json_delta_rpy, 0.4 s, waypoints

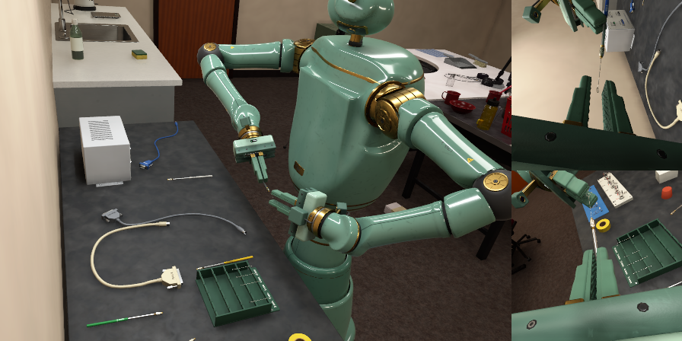R 320 104 260, 7 91 -41, 97 -15 -17, 3. L 335 222 272, 38 -92 -9, 20 18 -96, 15. Camera 760 967 816, -38 -79 -49, -92 37 11

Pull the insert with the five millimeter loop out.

{"right": {"position": {"x": 0.0, "y": -0.4, "z": -0.1}, "grip": 0.00}, "left": {"position": {"x": 0.0, "y": -1.5, "z": 1.0}, "rotation": {"roll": 6.7, "pitch": 25.5, "yaw": 7.0}}}
